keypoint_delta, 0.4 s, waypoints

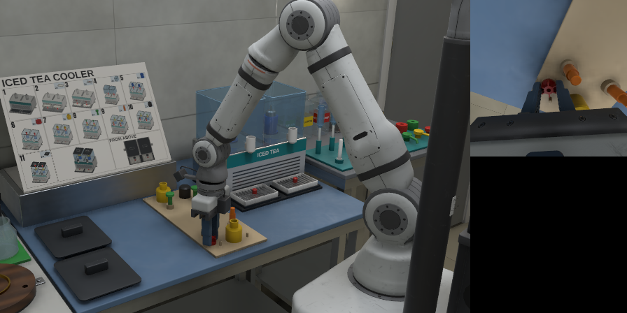R -45 667 1215, 0 100 0, 42 0 91, 25. Camera 691, 1 35 94, 100 -2 0

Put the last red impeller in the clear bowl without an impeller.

R516430514510499521491499477
